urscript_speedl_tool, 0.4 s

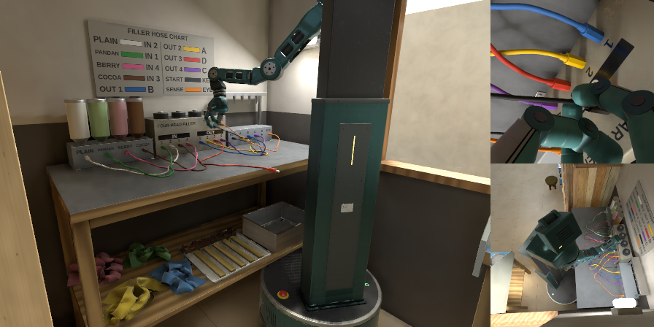R -155 172 1369, -27 91 32, -58 -42 70, 15, tips 0 29 106, 8 5 149, -7 4 149. Base. Camera 298, 0 25 97, 100 -1 0

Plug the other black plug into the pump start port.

speedl(in_tool([-0.002, 0.050, 0.014, -0.01, 0.04, 0.01]), a=5)
rq_move(216)
set_thumb([0.000, 0.000, 0.000])
set_index([0.000, 0.000, 0.000])
set_middle([0.000, 0.000, 0.000])
set_base([-0.001, 0.000, 0.003])
